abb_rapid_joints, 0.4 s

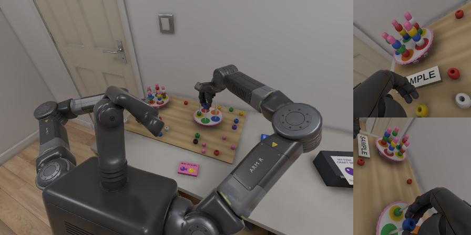R joints -33 146 63 86 119 -52 3, 636 -114 904, 0 0 -100, 75 67 0, 18, tips 15 30 124, 23 63 125, 6 62 125, -10 42 58, -21 40 53. L joints 119 54 -87 119 63 -89 78, 563 224 811, 0 0 -100, -97 -25 0, 30, tips 14 -24 125, 24 -69 126, 7 -69 126, -10 -40 66, -22 -39 60. Torso joints 83. Base. Camera -40 -248 1403, 71 30 -64, 34 -94 -7
T_ROB_R: MoveAbsJ [-32.7,145.8,62.8,85.9,118.5,-51.7,2.8], vmax, fine, tool0;
T_ROB_R: g_MoveTo 17.6;
T_ROB_R: Set_thumb [15.0,30.2,123.9];
T_ROB_R: Set_index [23.5,63.2,125.4];
T_ROB_R: Set_middle [6.2,62.4,124.8];
T_ROB_R: Set_ring [-10.1,41.8,58.5];
T_ROB_R: Set_little [-21.3,40.4,52.8];
T_ROB_L: MoveAbsJ [119.1,53.9,-86.8,118.6,63.4,-89.4,78.0], vmax, fine, tool0;
T_ROB_L: g_MoveTo 30.3;
T_ROB_L: Set_thumb [14.4,-23.8,125.0];
T_ROB_L: Set_index [24.2,-69.2,125.9];
T_ROB_L: Set_middle [6.7,-69.0,125.6];
T_ROB_L: Set_ring [-9.5,-40.2,65.7];
T_ROB_L: Set_little [-21.6,-39.2,59.5];
Set_torso [83.2];
Set_base [0.0,0.0,0.0];

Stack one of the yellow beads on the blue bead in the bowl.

T_ROB_R: MoveAbsJ [-33.9,145.4,62.0,86.9,117.5,-49.8,3.1], vmax, fine, tool0;
T_ROB_R: g_MoveTo 3.0;
T_ROB_R: Set_thumb [16.0,33.2,123.9];
T_ROB_R: Set_index [23.2,61.1,124.6];
T_ROB_R: Set_middle [6.2,61.5,124.4];
T_ROB_R: Set_ring [-10.1,41.4,59.7];
T_ROB_R: Set_little [-21.3,40.7,54.4];
T_ROB_L: MoveAbsJ [118.5,54.1,-89.0,118.9,61.9,-87.5,79.1], vmax, fine, tool0;
T_ROB_L: g_MoveTo 30.5;
T_ROB_L: Set_thumb [14.5,-23.9,125.0];
T_ROB_L: Set_index [24.2,-69.0,125.8];
T_ROB_L: Set_middle [6.6,-69.8,125.5];
T_ROB_L: Set_ring [-9.5,-40.2,65.8];
T_ROB_L: Set_little [-21.4,-39.2,59.6];
Set_torso [84.6];
Set_base [0.0,0.2,0.0];
